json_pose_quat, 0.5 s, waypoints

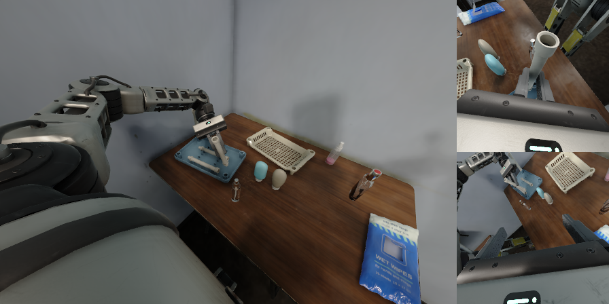R 390 -125 352, 10 77 -62, 86 -38 -34, 110. L 391 318 139, -29 -74 -60, -81 53 -26, 16. Base. Head 39 43. Camera 104 52 506, 57 46 -69, 63 -78 0
{"right": {"position": [0.390, -0.125, 0.352], "rotation": [0.351, -0.791, -0.431, -0.254], "gripper": 0.110}, "left": {"position": [0.391, 0.318, 0.139], "rotation": [0.321, 0.373, -0.814, 0.310], "gripper": 0.016}, "base": [0.000, 0.000, 0.000], "head": [0.680, 0.755]}

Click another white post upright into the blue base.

{"left": {"position": [0.389, 0.301, 0.133], "rotation": [0.379, 0.514, -0.712, 0.292], "gripper": 0.000}}
